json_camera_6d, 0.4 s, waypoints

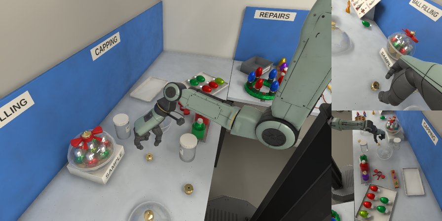R -72 144 824, 2 76 65, -96 19 -19, 28, tips 19 24 149, 20 88 150, 8 53 90, -13 48 80. Base. Camera 713, -1 -77 -64
{"arm": {"position": [-0.072, 0.144, 0.824], "rotation": [0.265, 0.619, -0.739, -0.964, 0.190, -0.186], "gripper": 0.028, "thumb": [0.019, 0.024, 0.149], "index": [0.020, 0.088, 0.150], "middle": [0.008, 0.053, 0.090], "ring": [-0.013, 0.048, 0.080]}, "base": [0.000, 0.000, 0.000]}

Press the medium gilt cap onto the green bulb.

{"arm": {"position": [-0.075, 0.151, 0.827], "rotation": [0.270, 0.618, -0.738, -0.963, 0.185, -0.197], "gripper": 0.028, "thumb": [0.020, 0.023, 0.149], "index": [0.020, 0.088, 0.150], "middle": [0.008, 0.053, 0.089], "ring": [-0.013, 0.048, 0.080]}, "base": [0.000, 0.000, 0.000]}
